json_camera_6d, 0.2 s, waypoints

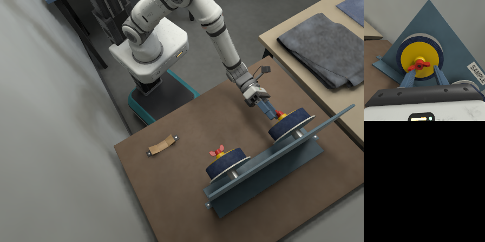R 328 -19 789, 50 78 -37, -65 5 -76, 48. Camera 1729, -12 -37 -92
{"arm": {"position": [0.328, -0.019, 0.789], "rotation": [0.578, -0.622, -0.528, -0.646, 0.046, -0.762], "gripper": 0.048}}

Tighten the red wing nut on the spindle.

{"arm": {"position": [0.345, -0.032, 0.784], "rotation": [0.679, -0.620, -0.393, -0.540, -0.059, -0.840], "gripper": 0.048}}
